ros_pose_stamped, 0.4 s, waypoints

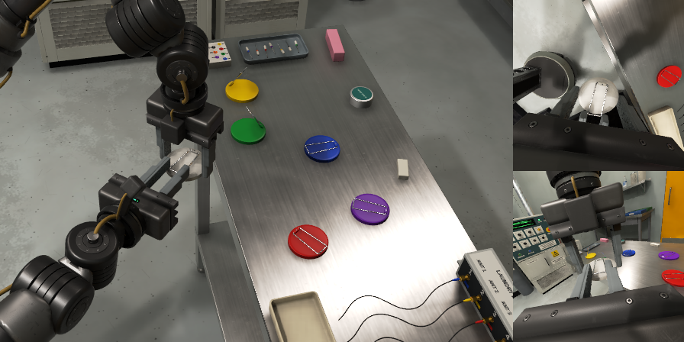R 473 312 149, -4 100 -8, 100 4 0, 25. L 471 350 137, 0 0 -100, 100 4 0, 68. Camera 922 -295 948, -31 61 -73, 87 50 5
right_pose: {position: {x: 0.4725, y: 0.3124, z: 0.1487}, orientation: {x: -0.509, y: -0.528, z: -0.472, w: 0.490}}
right_gripper: {position: 0.0247}
left_pose: {position: {x: 0.4709, y: 0.3502, z: 0.1373}, orientation: {x: 0.692, y: 0.721, z: 0.001, w: 0.000}}
left_gripper: {position: 0.0682}

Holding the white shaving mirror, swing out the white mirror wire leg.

right_pose: {position: {x: 0.4717, y: 0.3328, z: 0.1887}, orientation: {x: -0.487, y: -0.501, z: -0.499, w: 0.513}}
right_gripper: {position: 0.0000}
left_pose: {position: {x: 0.4704, y: 0.3499, z: 0.1368}, orientation: {x: 0.693, y: 0.721, z: 0.001, w: 0.001}}
left_gripper: {position: 0.0583}
